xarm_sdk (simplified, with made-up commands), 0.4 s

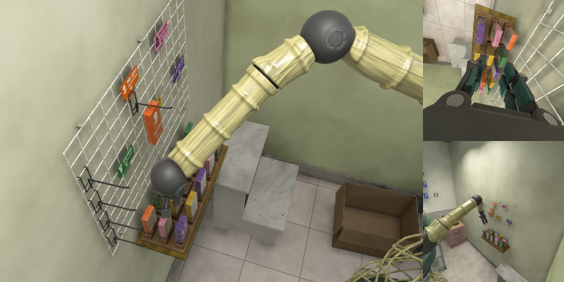R 916 -104 289, 12 -35 -93, 95 -23 21, 38. Base. Camera 740 496 1301, 5 -62 -78, -100 -8 0
arm.set_servo_cartesian([916.4, -103.9, 289.2, 167.1, 17.6, 72.4])
arm.set_gripper_position(288)
base.move(0.0, 0.0, 0.0)

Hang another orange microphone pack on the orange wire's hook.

arm.set_servo_cartesian([968.4, -103.5, 211.0, 165.9, 18.7, 72.0])
